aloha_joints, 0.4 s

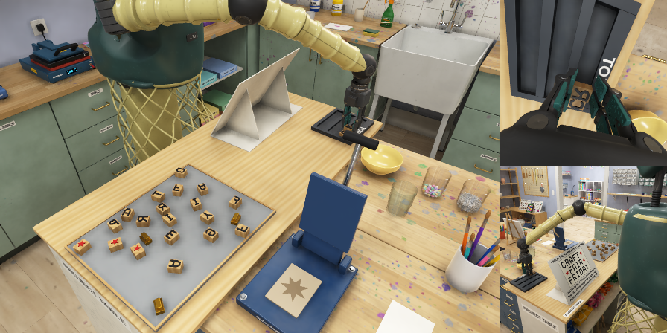R joints 102 -6 46 64 126 59 -31, 846 183 53, 0 0 -100, 100 -8 0, 33. Torso joints 755. Base. Camera 1212 -1014 770, -46 64 -62, 81 58 0
[1.789, -0.105, 0.810, 1.114, 2.192, 1.022, -0.537, 0.29, 0.755, 0.000, 0.000, 0.000]

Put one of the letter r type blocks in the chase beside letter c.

[1.842, -0.118, 0.751, 1.216, 2.096, 0.888, -0.416, 0.21, 0.755, 0.000, 0.000, 0.000]
